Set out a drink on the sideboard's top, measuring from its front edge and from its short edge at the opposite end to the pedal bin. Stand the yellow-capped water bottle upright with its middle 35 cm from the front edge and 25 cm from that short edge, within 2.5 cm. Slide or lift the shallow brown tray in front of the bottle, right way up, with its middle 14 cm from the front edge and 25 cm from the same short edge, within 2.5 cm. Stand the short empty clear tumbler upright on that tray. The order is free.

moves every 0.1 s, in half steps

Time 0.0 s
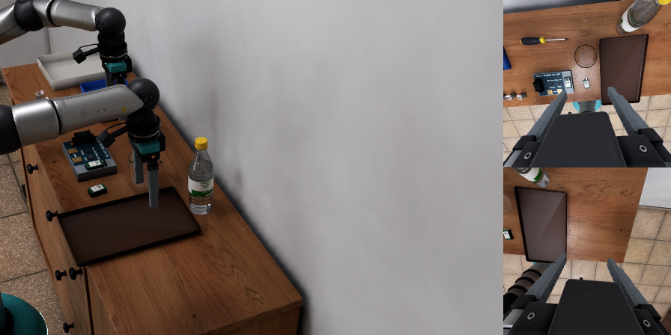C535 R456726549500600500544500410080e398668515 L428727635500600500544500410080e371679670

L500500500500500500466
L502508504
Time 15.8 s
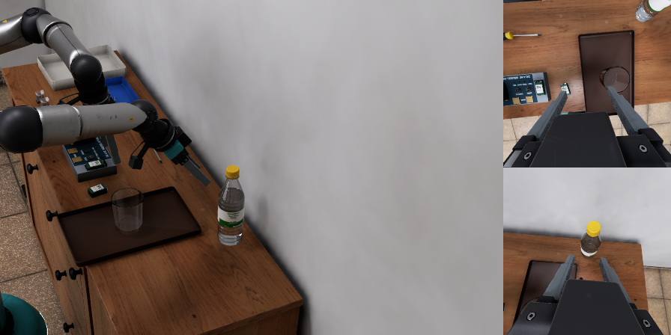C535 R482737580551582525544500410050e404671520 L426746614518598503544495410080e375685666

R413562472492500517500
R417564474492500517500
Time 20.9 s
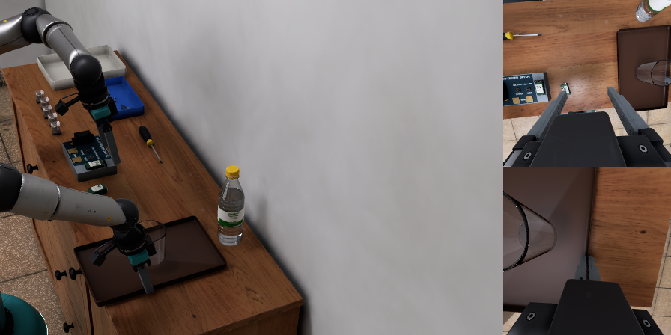C535 R457786537518598509545500411004e397691503 L426746614518598503544495410080e375685666

hold
hold
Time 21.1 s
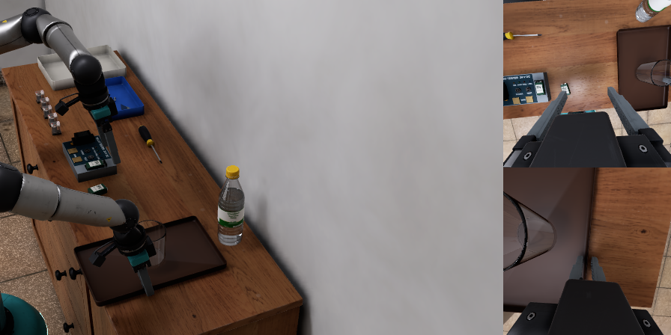C535 R457786537518598509545500410016e397691503 L426746614518598503544495410080e375685666

R502492501500500500508
R502480501
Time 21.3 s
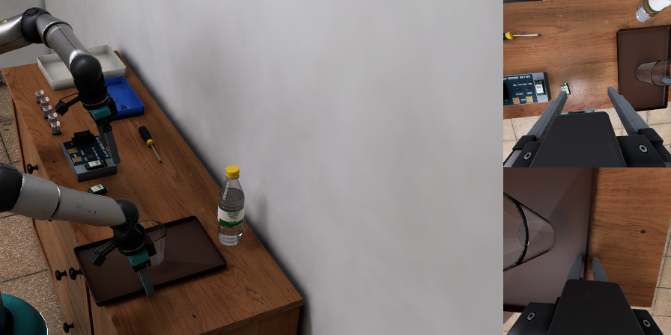C535 R457785537518598509545500410024e397691503 L426746614518598503544495410080e375685666

R500462500
R504438495e476486485
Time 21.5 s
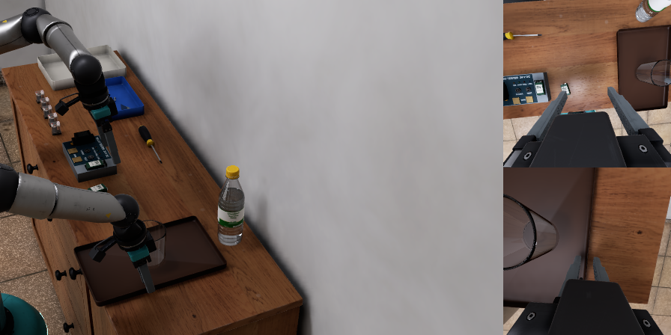C535 R457781537518598509544500410024e395691502 L426746614518598503544495410080e375685666

R509422484500500500526e472482484
R515420474
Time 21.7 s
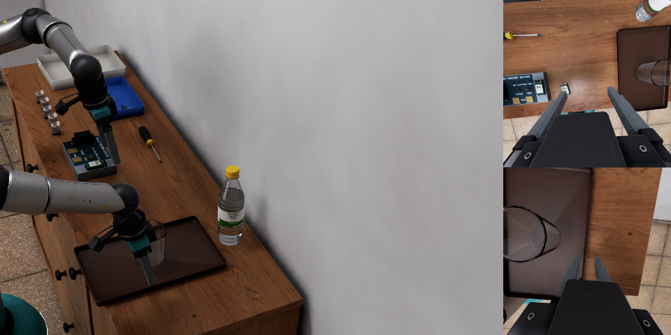C535 R458773536519598509545500410033e392689500 L426746614518598503544495410080e375686666

R518424463500500500540
R520426460498500499539
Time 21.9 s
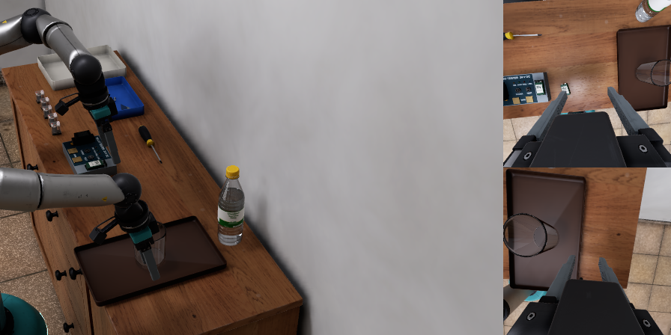C535 R460764532519598510544500410051e390687498 L426746614518598503544495410080e375686666

R515440466
R513460477
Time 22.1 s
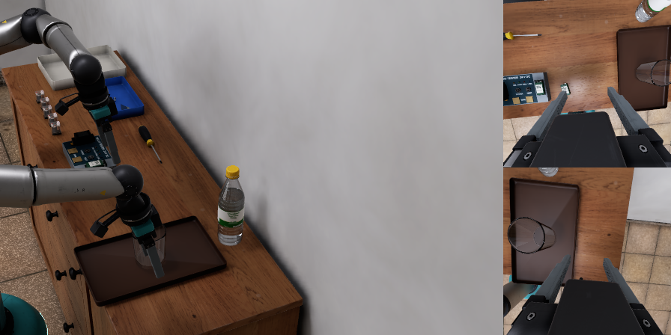C535 R461758529519598509544500410064e388686498 L426746614518598503544495410080e375686666

R508480486
hold
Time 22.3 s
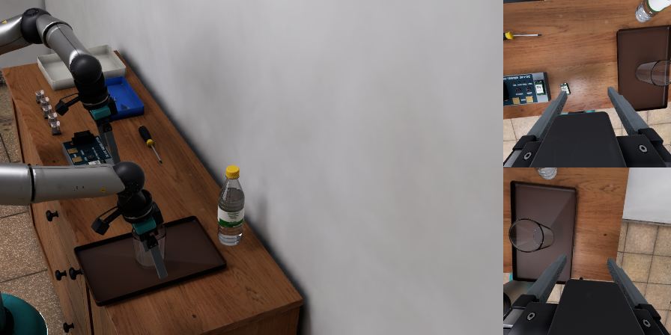C535 R462754526519598509545500410080e388685498 L426746614518598503544495410080e375686666

R500498500
hold
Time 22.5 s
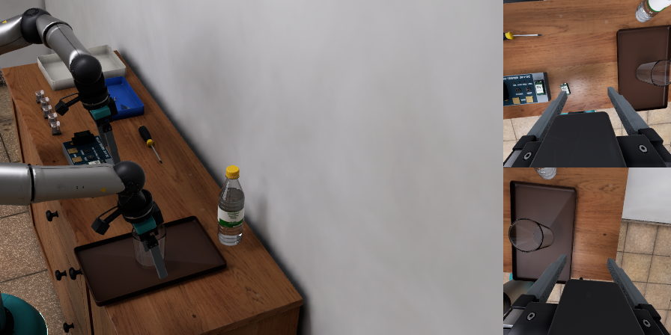C535 R462754526519598509545500410080e388685498 L426746614518598503544495410080e375686666

R500500500
hold
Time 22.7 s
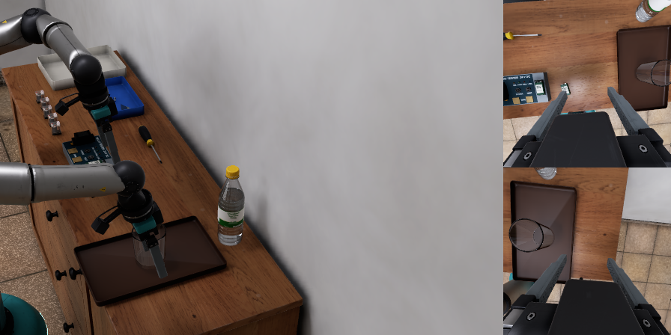C535 R462754526519598509545500410080e388685498 L426746614518598503544495410080e375686666

hold
hold
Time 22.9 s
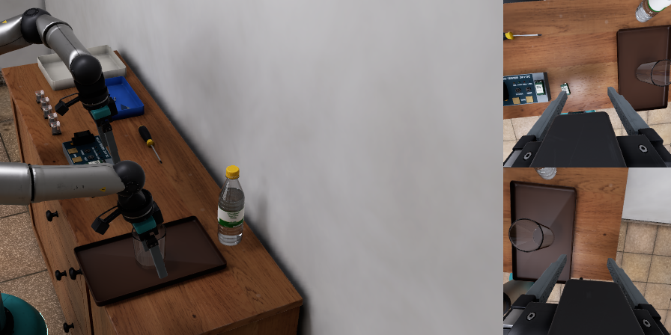C535 R462754526519598509545500410080e388685498 L426746614518598503544495410080e375686666

hold
hold
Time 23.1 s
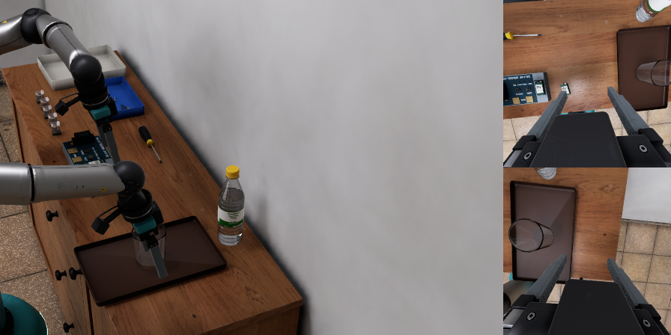C535 R462754526519598509544500410080e388685498 L426746614518598503544495410080e375686666

hold
hold
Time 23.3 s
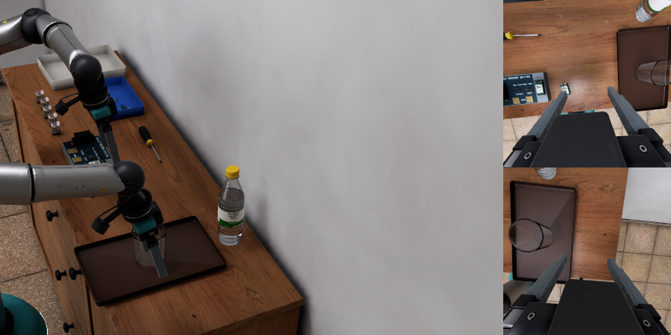C535 R462754526519598509544500410080e388685498 L426746614518598503544495410080e375686666

done
